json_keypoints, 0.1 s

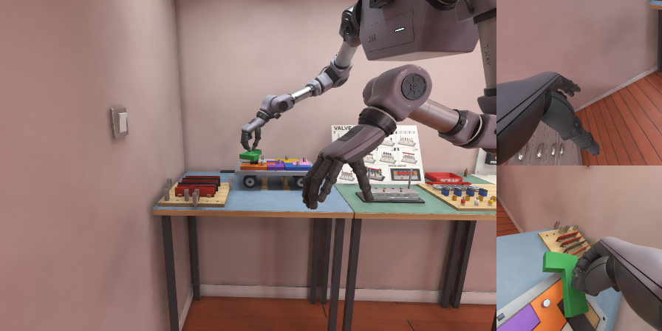R 371 -484 169, 2 1 -100, 98 22 2, 4, tips 15 38 124, 21 59 125, 5 56 125, -12 43 56, -28 40 51. L 340 300 222, -1 9 -100, -100 4 2, 96, tips 15 12 123, 26 -105 124, 5 -106 125, -16 -106 122, -40 -102 103. Base. Camera 590 784 415, -15 -96 -24, -99 16 0
{"right": {"points": [369.2, -485.8, 289.5, 359.5, -487.1, 169.2, 383.3, -481.8, 169.7], "thumb": [15.1, 38.0, 123.9], "index": [21.5, 58.6, 125.3], "middle": [5.0, 56.1, 125.4], "ring": [-11.8, 43.2, 55.8], "little": [-27.7, 40.1, 50.9]}, "left": {"points": [341.7, 289.6, 341.6, 282.2, 302.8, 223.1, 398.0, 297.9, 221.1], "thumb": [15.0, 12.0, 123.1], "index": [25.9, -105.4, 124.4], "middle": [5.0, -106.2, 125.3], "ring": [-16.1, -106.3, 121.7], "little": [-39.7, -102.0, 103.2]}, "base": [0.0, 0.0, 0.000]}

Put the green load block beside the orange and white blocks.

{"right": {"points": [371.9, -518.0, 291.1, 365.8, -520.4, 170.9, 384.1, -512.3, 171.4], "thumb": [16.4, 56.1, 116.9], "index": [20.5, 45.8, 120.4], "middle": [5.0, 46.1, 120.5], "ring": [-11.7, 43.3, 55.9], "little": [-27.5, 40.2, 50.9]}, "left": {"points": [341.6, 289.8, 341.7, 282.1, 303.3, 223.2, 398.0, 298.4, 221.2]}, "base": [-0.2, 0.1, 0.000]}
